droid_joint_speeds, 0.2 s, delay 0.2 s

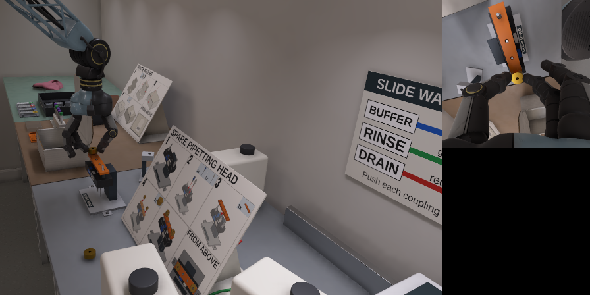R joints 30 39 45 106 -36 51 -138, 696 38 158, -1 0 -100, -99 16 1, 21, tips 0 -21 176, 30 58 181, 0 23 178, -30 50 179. Torso joints 477. Camera 636 -1048 592, 38 85 -37, 92 -37 8

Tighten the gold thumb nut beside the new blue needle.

[-0.31, -0.14, -0.44, 0.00, 0.36, -0.11, 1.52, 0.96, 0.000, 0.000, 0.000, 0.000, 0.000, 0.000, 0.000, 0.000, 0.000, 0.000, 0.000, 0.000, 0.000]
